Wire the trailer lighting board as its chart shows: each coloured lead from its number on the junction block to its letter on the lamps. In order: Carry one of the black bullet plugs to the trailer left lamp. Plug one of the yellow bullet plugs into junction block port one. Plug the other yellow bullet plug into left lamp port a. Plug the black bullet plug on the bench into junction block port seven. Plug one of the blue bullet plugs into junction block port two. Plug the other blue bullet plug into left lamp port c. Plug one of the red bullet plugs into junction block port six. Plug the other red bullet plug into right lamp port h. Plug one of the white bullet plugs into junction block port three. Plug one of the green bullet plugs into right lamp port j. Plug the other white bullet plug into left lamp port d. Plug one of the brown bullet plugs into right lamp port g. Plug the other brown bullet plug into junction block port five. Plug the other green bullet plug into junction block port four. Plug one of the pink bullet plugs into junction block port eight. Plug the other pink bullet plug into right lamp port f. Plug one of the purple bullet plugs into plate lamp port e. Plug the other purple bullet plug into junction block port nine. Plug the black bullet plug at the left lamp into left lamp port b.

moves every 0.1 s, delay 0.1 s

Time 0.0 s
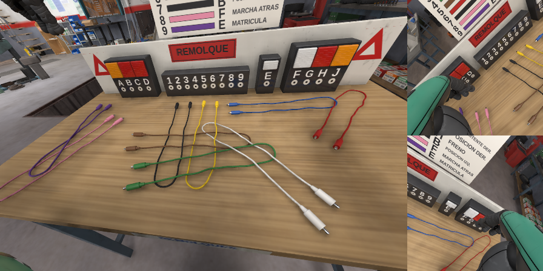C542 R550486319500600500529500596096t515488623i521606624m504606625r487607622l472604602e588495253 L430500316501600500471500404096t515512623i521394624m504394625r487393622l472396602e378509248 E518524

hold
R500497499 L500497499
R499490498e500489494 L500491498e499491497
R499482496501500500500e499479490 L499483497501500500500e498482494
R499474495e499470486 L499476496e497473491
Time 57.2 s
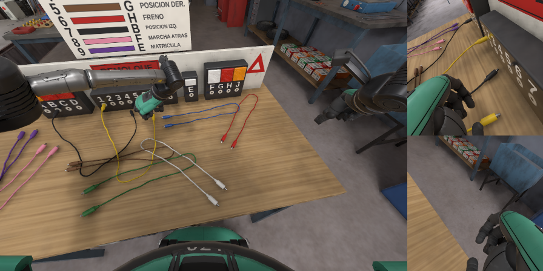C552 R588579329483597520576500564012t517527606i517567607m506543574r490540566l479539560e630532235 L449601359494597525597500523013t517473607i517434608m506457574r490460566l479461560e418534297 E500546

L499493500500516500500
L497494500500521500500
L498499500500521500500
L498504500500516500500
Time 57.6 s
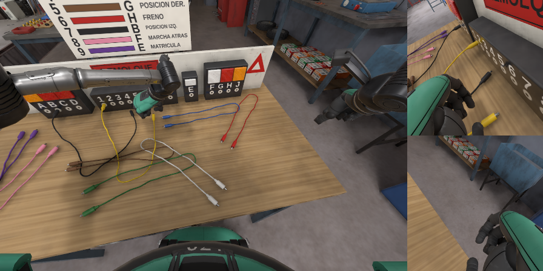C552 R588579329483597520576500564012t517527606i517567607m506543574r490540566l479539560e630532235 L449600359498597526600500506013t517473607i517434608m506457574r490460566l479461560e414532295 E500546

L499507500500509500500
L500506500
L500502500500501500500
hold
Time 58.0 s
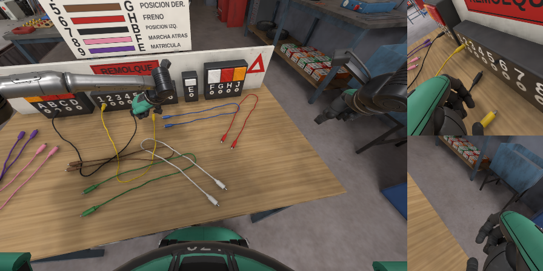C552 R588579329483597520576500564012t517527606i517567607m506543574r490540566l479539560e630532235 L449602359502597526600500490013t517473607i517434608m506457574r490460566l479461560e410532293 E500546

hold
L500500500
L500502501
L501512502
L501522504
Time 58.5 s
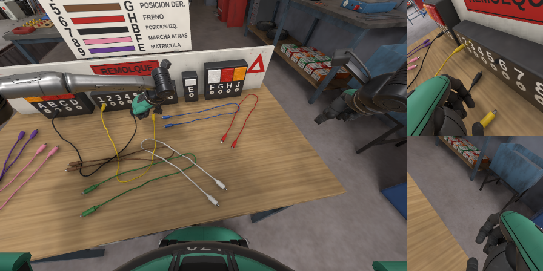C552 R588578329483597520576500564012t517527606i517567607m506543574r490540566l479539560e630532235 L449602359502596526600500490013t517473607i517434608m506457574r490460566l479461560e411532293 E500546

L501525504
L500520502
L500513501
L499508500
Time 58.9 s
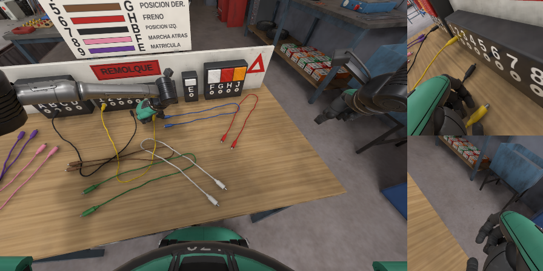C552 R588579329483597520576500564012t517527606i517567607m506543574r490540566l479539560e630532234 L449610361502597526600500490013t517473607i517434608m506457574r490460566l479461560e413536294 E500546

hold
hold
hold
Lt501495500i501505500
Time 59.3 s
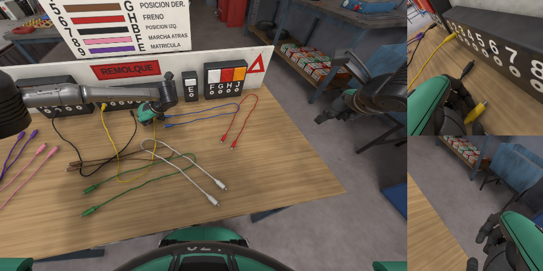C552 R588579329483597520576500564012t517527606i517567607m506543574r490540566l479539560e630532235 L449612361502596526600500490013t517473607i517434608m506457574r490460566l479461560e413537294 E500546

L500500500
Li501505500
Li500505500
Li501505500
